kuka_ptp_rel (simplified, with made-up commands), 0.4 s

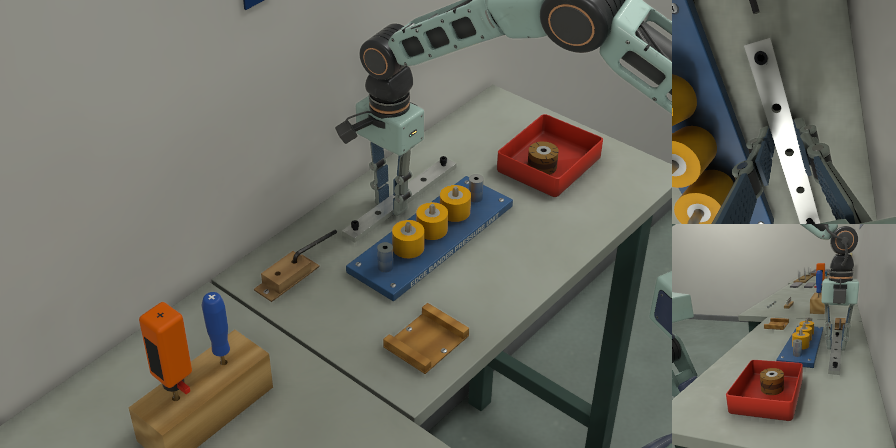R joints -36 55 -10 70 10 55 95, 563 315 24, 0 0 -100, 94 34 0, 27. Torso joints 384. Base. Camera -704 1002 1199, 69 -32 -65, -45 -89 -4

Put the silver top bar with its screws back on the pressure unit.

PTP_REL {A1 -0.60, A2 -5.12, A3 -0.65, A4 0.19, A5 -0.59, A6 4.93, A7 0.49}
GRIP(0.0)
